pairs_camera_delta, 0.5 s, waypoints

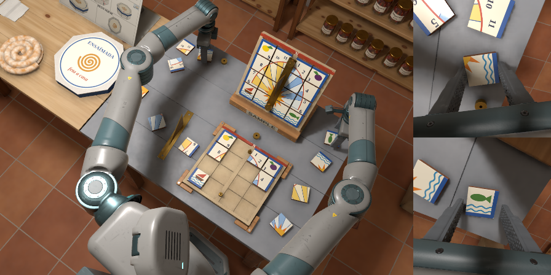R 487 -6 1485, -1 38 93, 31 -88 36, 68. L -4 -348 1634, -1 38 92, 18 -91 38, 57. Base. Camera 1407, 1 -38 -93

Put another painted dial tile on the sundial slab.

R: position x=+0 y=+0 z=+0 | L: position x=+4 y=+65 z=-71 rotation rx=+0.1 ry=+12.0 rz=+28.8 grip=-10 | base forward=+0 left=+0 turn_left=+0.0
